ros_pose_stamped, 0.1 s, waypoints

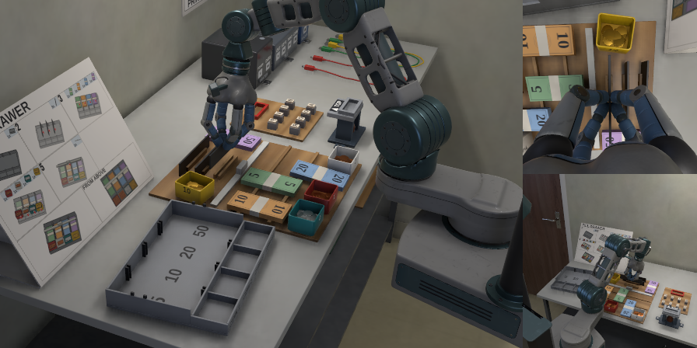R 642 74 84, -5 24 -97, 84 -52 -17, 7, tips 0 -13 156, 13 0 156, 0 13 156, -13 0 156. Camera -261 1213 909, 49 -69 -53, -80 -60 4
pose: {position: {x: 0.6418, y: 0.0745, z: 0.0839}, orientation: {x: -0.870, y: -0.477, z: -0.037, w: 0.117}}
gripper: {position: 0.0074}
thumb: {thumb_x: 0.0000, thumb_y: -0.0133, thumb_z: 0.1559}
index: {index_x: 0.0131, index_y: 0.0000, index_z: 0.1562}
middle: {middle_x: 0.0000, middle_y: 0.0131, middle_z: 0.1563}
ring: {ring_x: -0.0133, ring_y: 0.0000, ring_z: 0.1563}

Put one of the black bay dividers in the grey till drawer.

pose: {position: {x: 0.6140, y: 0.1286, z: 0.1039}, orientation: {x: -0.914, y: -0.387, z: -0.050, w: 0.112}}
gripper: {position: 0.0000}
thumb: {thumb_x: 0.0000, thumb_y: -0.0076, thumb_z: 0.1534}
index: {index_x: 0.0038, index_y: 0.0000, index_z: 0.1514}
middle: {middle_x: 0.0000, middle_y: 0.0037, middle_z: 0.1514}
ring: {ring_x: -0.0038, ring_y: 0.0000, ring_z: 0.1514}
